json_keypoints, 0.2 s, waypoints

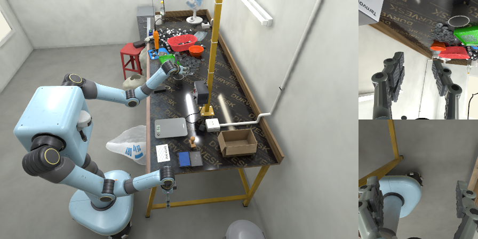R 505 -241 729, -6 0 -100, 0 -100 0, 104. L 681 475 1047, 46 67 -58, -86 49 -13, 45. Camera 538 -746 1871, 6 68 -73, 99 -10 -1
{"right": {"points": [512.2, -241.6, 848.7, 505.3, -179.4, 729.1, 505.2, -303.4, 728.8]}, "left": {"points": [625.1, 395.0, 1117.3, 652.5, 491.0, 1043.0, 709.1, 459.2, 1051.7]}}

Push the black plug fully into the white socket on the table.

{"right": {"points": [512.1, -241.7, 848.9, 505.3, -179.3, 729.2, 505.2, -303.3, 728.9]}, "left": {"points": [642.9, 347.8, 1125.9, 672.0, 435.1, 1042.2, 727.7, 402.6, 1053.2]}}
